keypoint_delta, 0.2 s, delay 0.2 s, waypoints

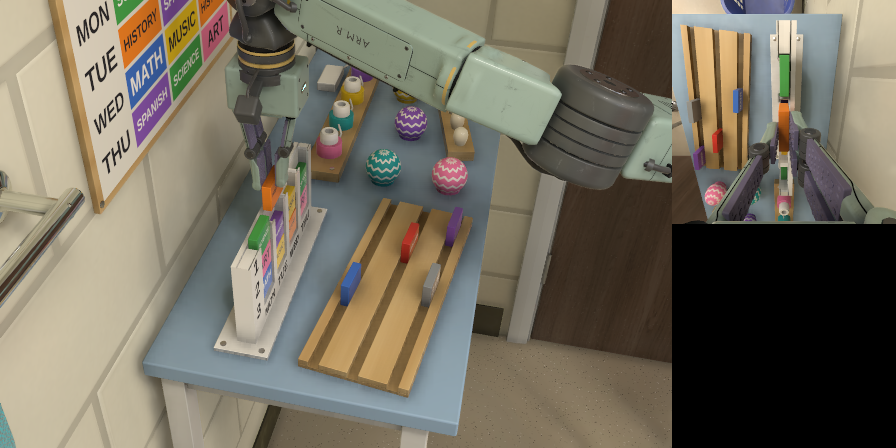R -71 571 819, 0 100 0, -97 0 23, 11. Base. Camera 757, 1 62 78, 100 -1 0

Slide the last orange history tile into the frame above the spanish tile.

R500525500489500503510500498 B500500500
